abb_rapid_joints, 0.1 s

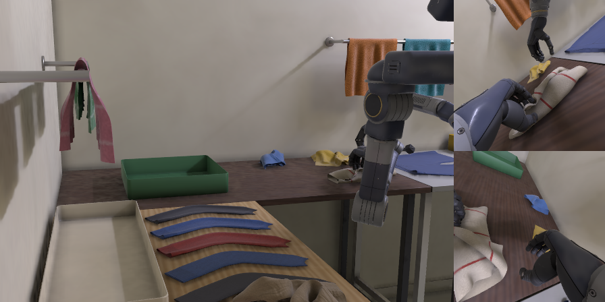R joints 12 76 -48 30 77 -76 -45, 678 -101 91, -12 7 -99, 57 82 -1, 40, tips 15 20 124, 21 74 125, 4 75 125, -12 75 121, -28 78 109. L joints 12 8 -52 108 -35 -60 42, 505 25 46, 49 -2 -87, -87 5 -49, 21, tips 15 -29 124, 21 -65 126, 4 -64 125, -12 -63 121, -29 -68 110. Torso joints 475. Base. Camera -1116 980 468, 95 -25 -19, -26 -97 0
T_ROB_R: MoveAbsJ [12.0,75.7,-47.9,30.4,77.2,-75.5,-44.7], vmax, fine, tool0;
T_ROB_R: g_MoveTo 39.5;
T_ROB_R: Set_thumb [15.0,20.0,123.9];
T_ROB_R: Set_index [21.1,73.9,125.3];
T_ROB_R: Set_middle [3.9,75.2,124.8];
T_ROB_R: Set_ring [-12.1,75.3,121.1];
T_ROB_R: Set_little [-27.9,77.5,109.3];
T_ROB_L: MoveAbsJ [12.0,7.9,-51.5,108.3,-34.9,-60.2,41.8], vmax, fine, tool0;
T_ROB_L: g_MoveTo 21.2;
T_ROB_L: Set_thumb [14.9,-28.6,124.1];
T_ROB_L: Set_index [21.2,-65.4,126.1];
T_ROB_L: Set_middle [4.3,-64.3,125.4];
T_ROB_L: Set_ring [-12.4,-62.7,121.4];
T_ROB_L: Set_little [-28.5,-68.3,110.2];
Set_torso [475.2];
Set_base [0.0,0.0,0.0];

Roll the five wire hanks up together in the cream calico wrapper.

T_ROB_R: MoveAbsJ [11.6,75.7,-48.6,31.1,76.6,-75.7,-44.1], vmax, fine, tool0;
T_ROB_R: g_MoveTo 40.0;
T_ROB_R: Set_thumb [15.0,19.3,123.9];
T_ROB_R: Set_index [20.9,74.7,125.3];
T_ROB_R: Set_middle [3.9,74.2,125.3];
T_ROB_R: Set_ring [-12.0,75.2,121.1];
T_ROB_R: Set_little [-27.9,77.3,109.4];
T_ROB_L: MoveAbsJ [11.9,7.9,-51.6,108.3,-34.8,-60.4,41.7], vmax, fine, tool0;
T_ROB_L: g_MoveTo 25.5;
T_ROB_L: Set_thumb [14.9,-26.7,123.9];
T_ROB_L: Set_index [21.2,-67.1,125.1];
T_ROB_L: Set_middle [4.3,-67.4,125.4];
T_ROB_L: Set_ring [-12.4,-66.9,121.5];
T_ROB_L: Set_little [-28.0,-68.4,109.8];
Set_base [0.1,0.1,0.0];
